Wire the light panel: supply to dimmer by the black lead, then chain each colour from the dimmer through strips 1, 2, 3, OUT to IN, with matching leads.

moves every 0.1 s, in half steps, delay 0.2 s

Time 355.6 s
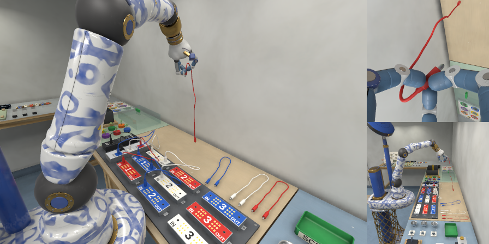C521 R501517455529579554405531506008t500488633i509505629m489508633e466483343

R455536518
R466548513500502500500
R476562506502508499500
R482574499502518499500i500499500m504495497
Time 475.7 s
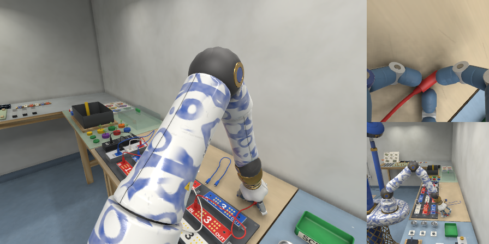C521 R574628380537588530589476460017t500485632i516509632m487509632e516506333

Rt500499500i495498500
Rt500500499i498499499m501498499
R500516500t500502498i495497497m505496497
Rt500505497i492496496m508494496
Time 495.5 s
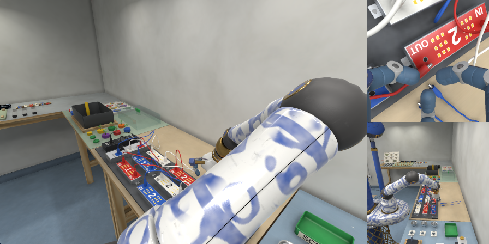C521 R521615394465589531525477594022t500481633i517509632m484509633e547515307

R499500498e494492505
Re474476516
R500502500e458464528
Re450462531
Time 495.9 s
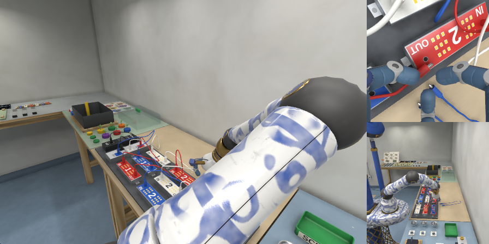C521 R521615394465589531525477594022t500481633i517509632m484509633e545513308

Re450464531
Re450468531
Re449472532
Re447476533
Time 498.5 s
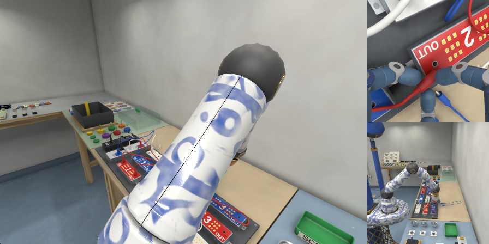C521 R521621394465588531524476594016t500485633i514508633m486508633e528505322

Rt500501498i498499498m502499498
Rt500503497i496498497m505497496
Rm505496495
Rt500505497i496498498m506495495
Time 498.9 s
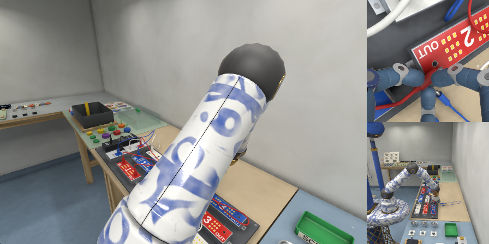C521 R521621393465588531524476594011t500486633i511506632m488507633e528505322

Ri498498500
Ri499499501
Rt500505497m506494496
Rm506494495
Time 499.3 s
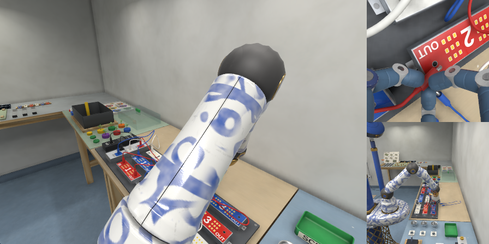C521 R521621394465588531524476594008t500487632i508504629m489507632e528505322

hold
hold
Ri501500502m506493494
hold
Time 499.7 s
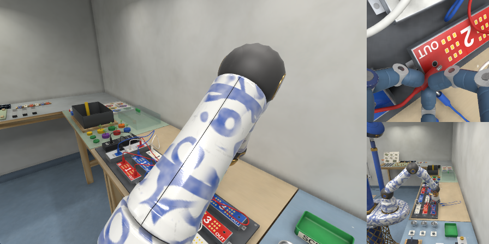C521 R521621394465588531524476594008t500487633i508505629m489507633e528505322

R500498500i501501503m505493495
R500488500
R500478500i501501502
R500472500m505494495
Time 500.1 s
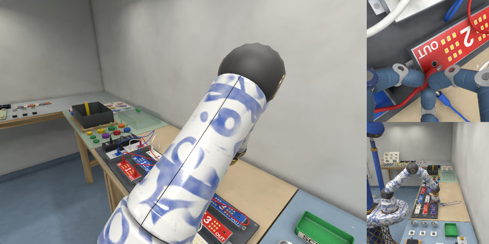C521 R521620394464588531524476594009t500487633i509505631m489507633e527504322

R500470500t500504497
R500468500
R500472500m504494496
hold
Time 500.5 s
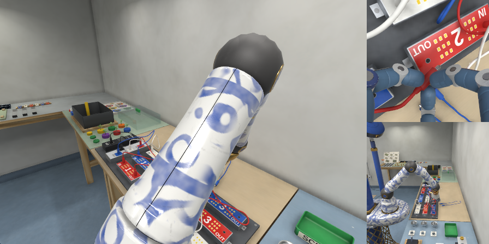C521 R521614393465588531524476594009t500486633i510506632m489507633e525501320

R500496500
hold
hold
hold
hold
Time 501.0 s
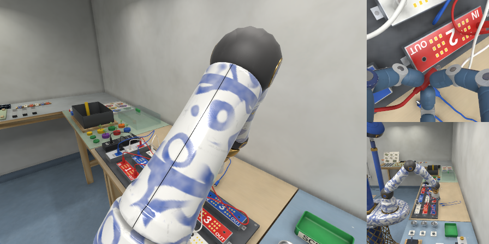C521 R521612394465588531524476594010t500486633i510506632m488507633e524500319

R497496499497498488500
R497494499493494475500
R492492501486490460500m505495495
R490494502481488449500t500505497m506494495
R485496505476486443500t500506496m506494494
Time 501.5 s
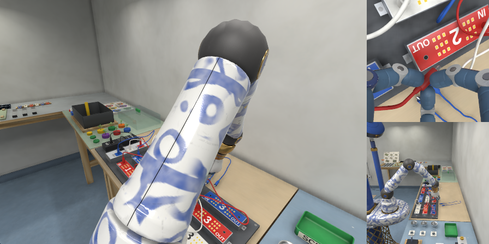C521 R521611393482595524515479597010t500486633i510506632m489507633e515496322

R481498506474484437500i499499499
R481500506471484436500
R481500506469484437500i499499500
R481502506468484438500
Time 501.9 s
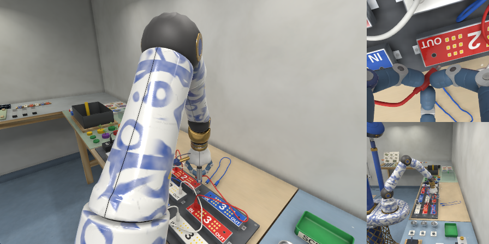C521 R519611394521598506497494600009t500487633i510505631m488507633e491495330

R482504508466484439500
R484504507468486444500
R487504506472490451500
R490508502477494464500
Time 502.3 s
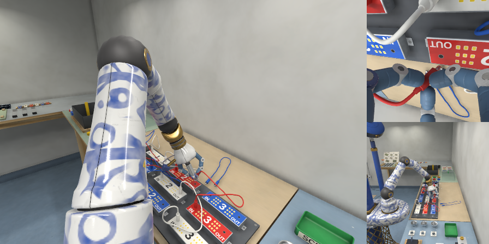C521 R516610395554584491490517598009t500487633i509505632m488507633e471505340

R494512501486496478500
R498508501492498488500t500505496i500501500m505494495
Rt500504497i501501501m504495496
R500500500
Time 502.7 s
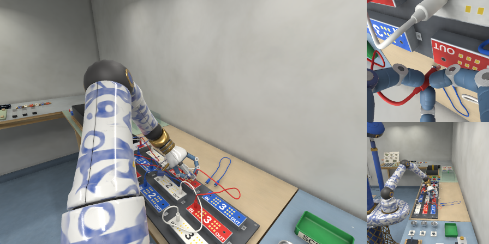C521 R515612396569571484491530595009t500487633i509505632m488507633e463513345

Rm505495496
hold
hold
hold
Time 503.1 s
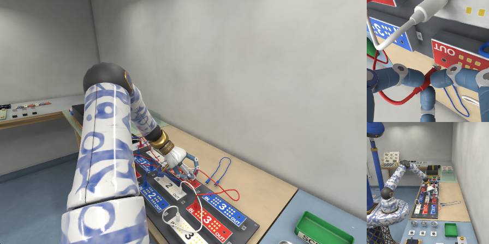C521 R515612396569570484491530595010t500487632i510506632m488507633e462513346

hold
hold
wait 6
R500508500496506502500
R501514497493512503500
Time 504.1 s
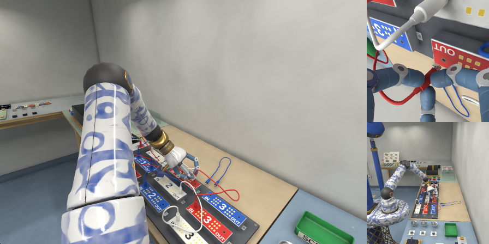C521 R515612396569570484491530595010t500487632i511506632m488507633e462513346

R504516498495510502500
R504510500t500504498i496498497m505497497
R505506502
R508506503
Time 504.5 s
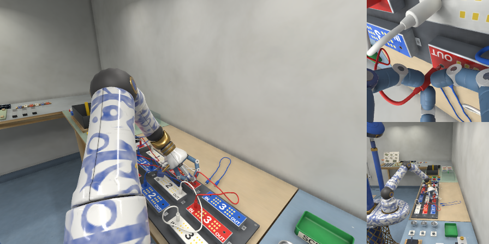C521 R516614395567571478496533594010t500487632i510506632m489507633e464517348

R508508503
R505506502501500502500
R503506501502500505500
R500506500501500508500i499499500m506495496
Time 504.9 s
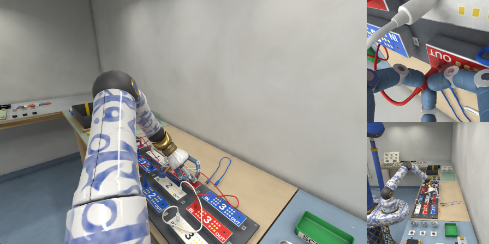C521 R517616396567571478496533594007t500487633i507504629m489508633e465518349

R497506499503500512500t500505497i499499500
R497504499505500515500i498499500m507495495
R500502500505500511500
Rt500506497
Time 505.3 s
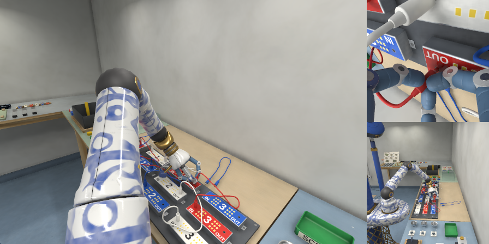C521 R517617396561577480494530595006t500487633i506503629m489508633e468515348

R498502501
hold
hold
R500498500
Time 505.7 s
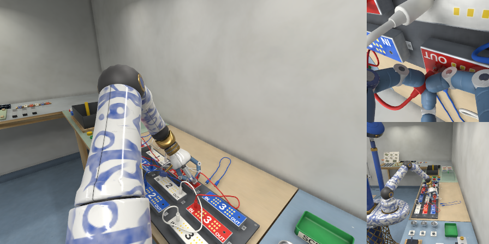C521 R517617396560578481493529596006t500487633i505503628m489508633e468515348

R502498499
R505498498
R507498497t500504497i500500501m506495496
hold
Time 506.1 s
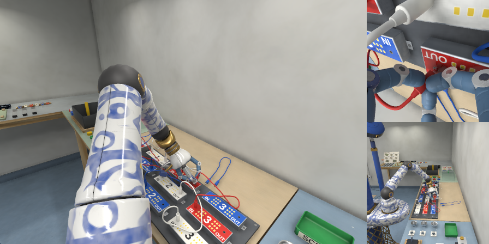C521 R517617396560578481493529596006t500488633i506503628m489508633e469514348

R502502499
R498502501
R498502501
hold
